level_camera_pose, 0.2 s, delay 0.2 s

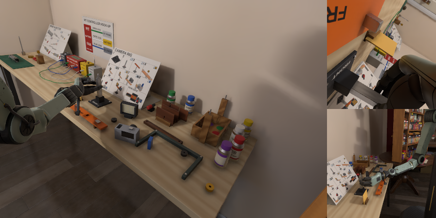R -340 446 967, 63 12 77, -77 -1 64, 16, tips 14 32 149, 30 67 150, 7 67 150, -14 52 68. Base. Camera 1354, 6 50 87, 99 -11 0
R415612492563512577423499564016t500500500i500500500m500500500r500500500 B500500500

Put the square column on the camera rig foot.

R415614492562513577422499563001t507528491i498487495m500489494
